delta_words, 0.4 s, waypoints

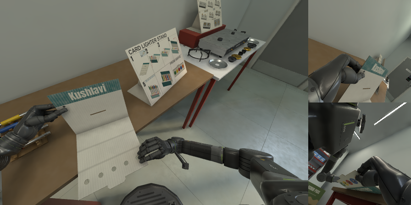R -32 486 133, -90 1 -44, 1 -100 -3, 0, tips 16 43 124, 21 54 125, 4 53 125, -12 51 121, -29 50 108. L -331 352 269, 89 8 45, 43 17 -89, 0, tips 18 -42 125, 26 -55 127, 6 -49 123, -10 -43 56, -22 -42 51. Base. Camera 491, 2 75 66, 100 -3 0

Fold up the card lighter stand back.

R up 30 away 5 tipnear 15 tipright 8t501535480i499479489m500493497r501493497l500499500 L right 2 down 8 near 2 tipaway 0t494462478i490529485m499504498r500500500l500500500 B500500500
